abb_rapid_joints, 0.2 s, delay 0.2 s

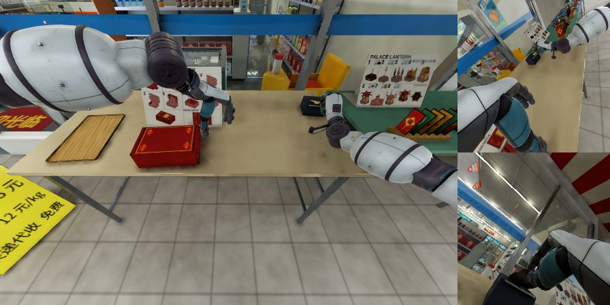R joints 83 59 -70 84 -51 -45 124, 957 -495 926, 88 -20 -42, 41 -9 91, 0, tips 22 48 152, 30 65 154, 6 65 154. L joints 124 48 -90 120 76 -59 32, 663 40 1007, -1 0 -100, -71 70 1, 85, tips 21 -5 153, 30 -110 155, 6 -111 155. Torso joints 394. Base. Head 0 48. Camera 227 0 1343, 67 0 -74, 0 -100 0
T_ROB_R: MoveAbsJ [82.6,58.6,-69.6,84.0,-51.4,-45.1,124.3], vmax, fine, tool0;
T_ROB_R: g_MoveTo 0.0;
T_ROB_R: Set_thumb [21.6,48.3,152.3];
T_ROB_R: Set_index [30.1,64.5,153.8];
T_ROB_R: Set_middle [5.8,64.5,153.7];
T_ROB_L: MoveAbsJ [124.5,48.1,-90.4,119.7,75.6,-58.8,32.2], vmax, fine, tool0;
T_ROB_L: g_MoveTo 85.1;
T_ROB_L: Set_thumb [21.2,-5.2,153.4];
T_ROB_L: Set_index [29.9,-110.3,154.7];
T_ROB_L: Set_middle [5.8,-111.1,154.6];
Set_torso [394.5];
Set_base [0.0,0.0,0.0];
Set_head [0.0,47.9];

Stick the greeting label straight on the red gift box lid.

T_ROB_R: MoveAbsJ [83.5,59.5,-68.7,85.7,-49.0,-44.7,121.7], vmax, fine, tool0;
T_ROB_R: g_MoveTo 0.2;
T_ROB_R: Set_thumb [22.5,53.5,150.3];
T_ROB_R: Set_index [30.0,60.5,152.7];
T_ROB_R: Set_middle [6.0,62.7,152.9];
T_ROB_L: MoveAbsJ [124.5,48.2,-90.4,119.8,75.6,-58.8,32.2], vmax, fine, tool0;
T_ROB_L: g_MoveTo 85.3;
T_ROB_L: Set_thumb [21.2,-4.8,153.4];
T_ROB_L: Set_index [29.9,-110.6,154.7];
T_ROB_L: Set_middle [5.8,-111.8,154.6];
Set_base [0.2,0.1,0.0];
